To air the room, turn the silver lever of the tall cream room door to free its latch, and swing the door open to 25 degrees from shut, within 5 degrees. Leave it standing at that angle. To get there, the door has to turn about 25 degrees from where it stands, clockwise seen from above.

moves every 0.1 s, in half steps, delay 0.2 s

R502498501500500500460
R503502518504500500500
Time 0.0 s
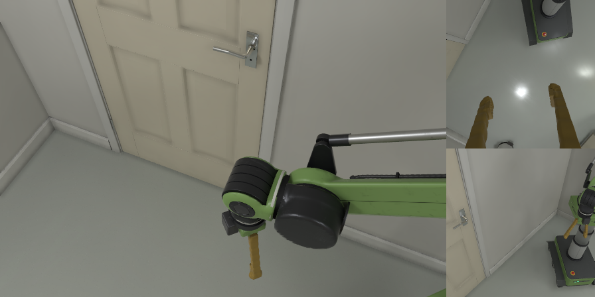C555 R510718337500600500538500407096e632592296

R502508542512502503500
R503514570520504506500
R506518596527506505500
R505522609532506506500
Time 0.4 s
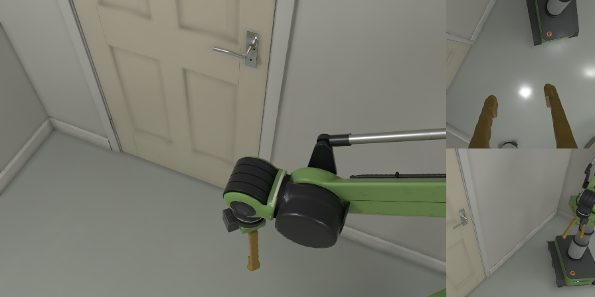C555 R510721347498599510536510407068e631592297

R505522612535506508500
R505522612535506508500
R504522614535506508500
R503522615538506507500
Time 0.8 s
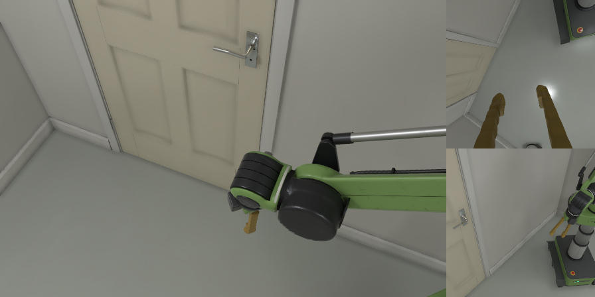C555 R511726370494594533531533411056e627593300

R505522612538506507500
R508522611538506507500
R505522612536506506500
R504520614538506507500
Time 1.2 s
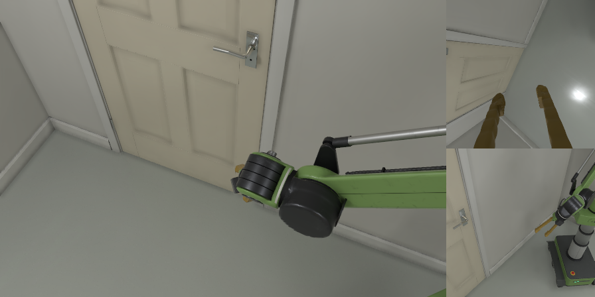C555 R511730391492584553525553419056e620596306

R505520612537508509500
R505520612537508509500
R504520611538506507500
R504520611538506507500
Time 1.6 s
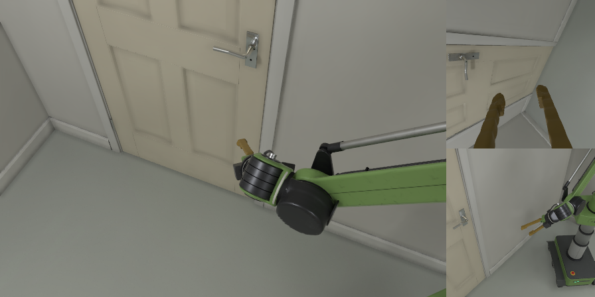C555 R512735417490565575517575437056e609601315

R505520609536508506500
R506520610538508507500
R504522611538506507500
R504520611537506509500
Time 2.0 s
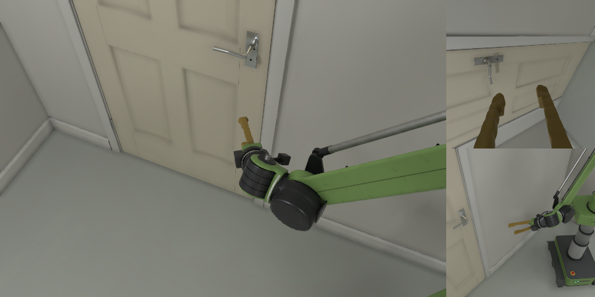C555 R513739437492546588511589455056e595611329

R505520609537508509500
R505520609538508507500
R503520608538506507500
R505516598533506507500
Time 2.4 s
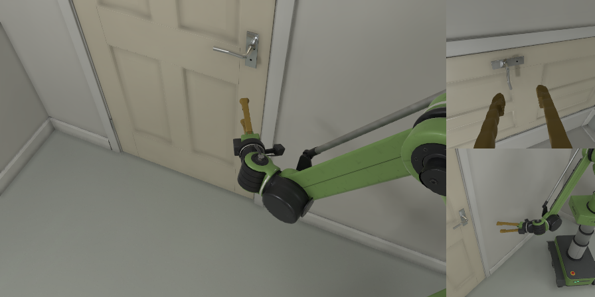C555 R513744463495517598504598483056e583628346

R504512580527506505500
R501506550518504504500
R502502523
hold
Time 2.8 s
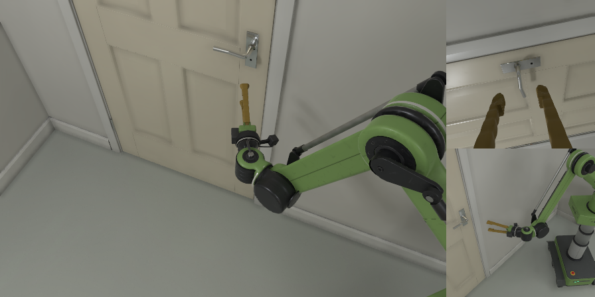C555 R513747477498501600500600499056e577643358

hold
hold
hold
hold
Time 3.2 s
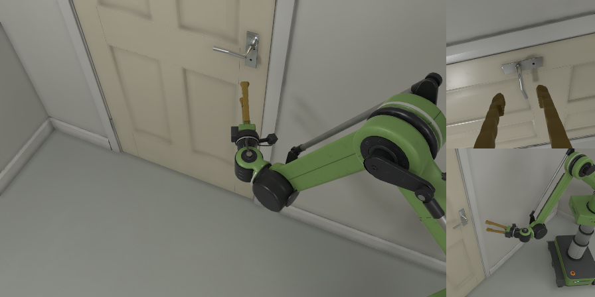C555 R514747477498500600500600500056e577644359

R503498502
hold
hold
hold
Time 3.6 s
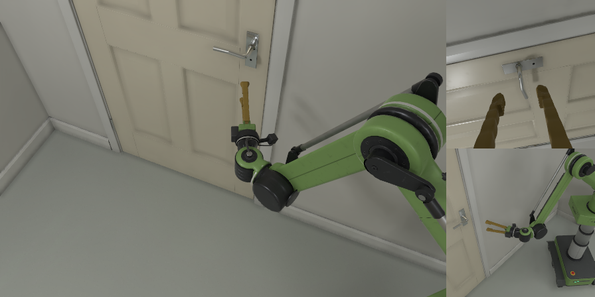C555 R514746477498500600500600500056e577644359

R496500528
R486502560
R472502586
R462498594500498500500
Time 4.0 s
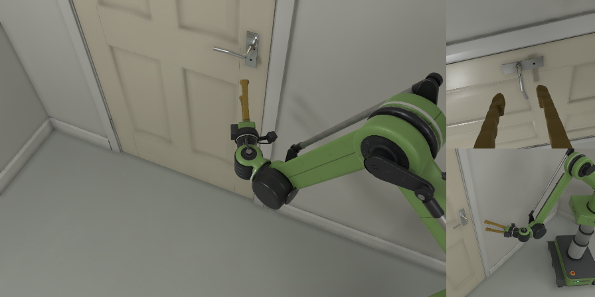C555 R512747483498500600500600500056e577646361

R459496599
R460498602
R466496604
R473496603
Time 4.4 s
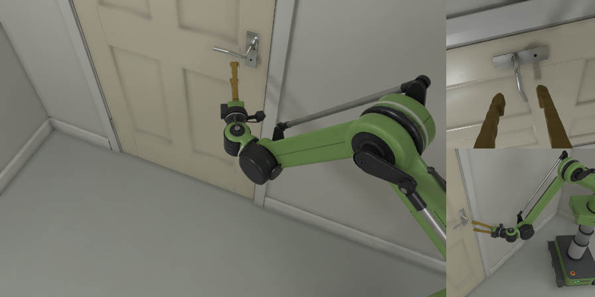C555 R504746503498500600500600500056e577655369

R483498588
R491498567500498500460
R496498545500498500460
R499498528500498500460
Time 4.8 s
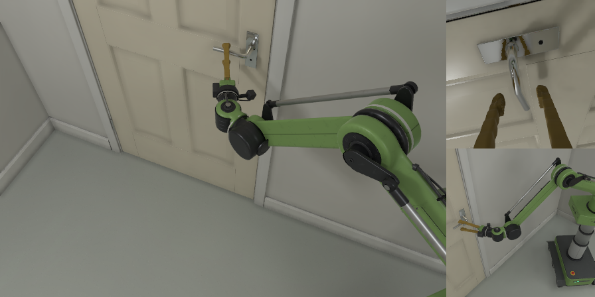C555 R499746522498500600500600500056e577665375

hold
R504498505500500500460
R502498501500500500460
hold
